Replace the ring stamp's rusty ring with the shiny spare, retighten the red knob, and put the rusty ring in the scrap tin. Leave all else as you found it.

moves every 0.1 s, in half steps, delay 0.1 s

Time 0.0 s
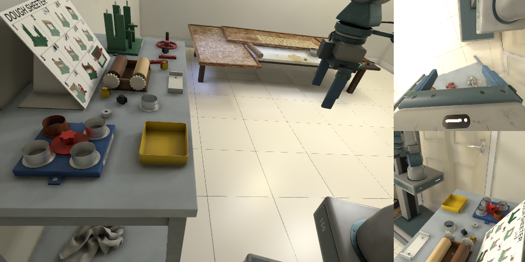C538 R586564377500600500478500403110e631483304

hold
B505500500
B517500500
B533500499
B547500498
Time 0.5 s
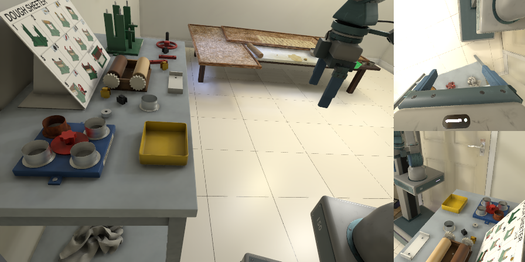C538 R583564378500600500478500403110e629483304

B555500498
B557500498
B553500498
B544500498
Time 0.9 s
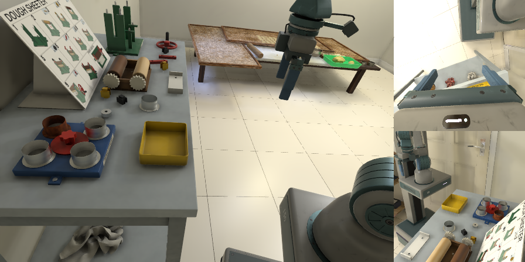C538 R561564383500600500477500403110e608483309

B530500499
hold
hold
hold
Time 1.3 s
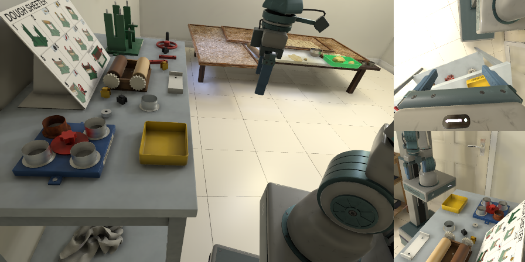C538 R550565386500600500477500403110e594483312

hold
hold
hold
hold
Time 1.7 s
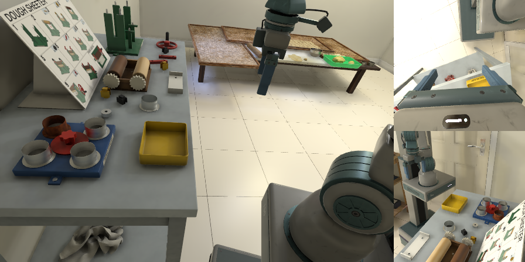C538 R551564385500600500477500403110e595483312

R494498503
R483496506501504499500
R465494513503508497500
R444490521503512497500
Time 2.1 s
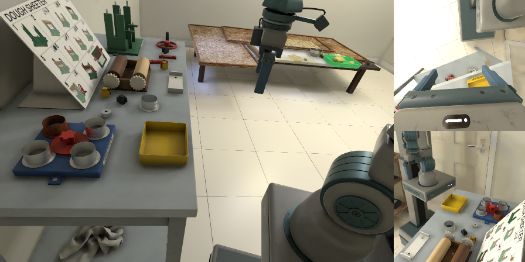C538 R549564386501600501475501403110e594483313

R421488524504516496500
R400490523506520497500
R381492519507522498500
R364498513507524498500
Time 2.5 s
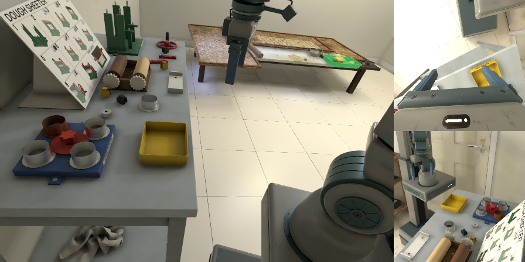C538 R531562391504600504464505407110e584483320

R346504501506524500500
R334512487506526503500
R328520473504528504500
R327530457503528506500
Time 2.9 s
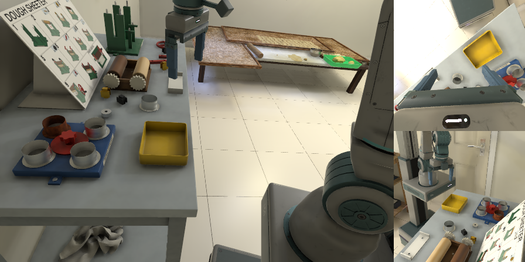C538 R499563391505600507447509416110e565486329

R328540442500526506500
R338544429499526507500e398550516
R352546420496526507500e405552511
R369548417494526506500e415552504
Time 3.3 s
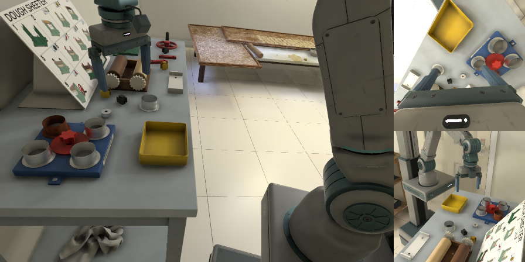C538 R464571379503600507432507427110e542495334

R387548418494522506500e424552498
R407544423493520504500e438548495
R428536433493518504500e450540494
R446528447494514503500e462530493
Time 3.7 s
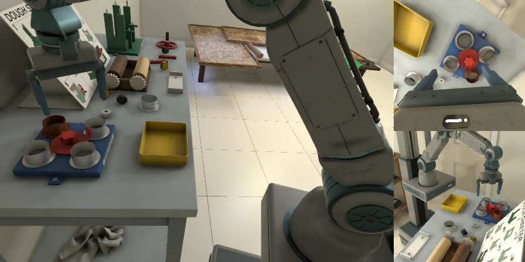C538 R442581363501600502421502439110e525506334

R464522462497508503500e474522495
R480512480499504501500e487512499
hold
hold
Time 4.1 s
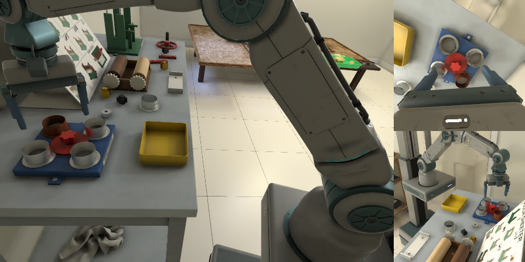C538 R435585356500600500417500444110e519511333

hold
hold
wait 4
R503504503500524500460
R503508506500550500460
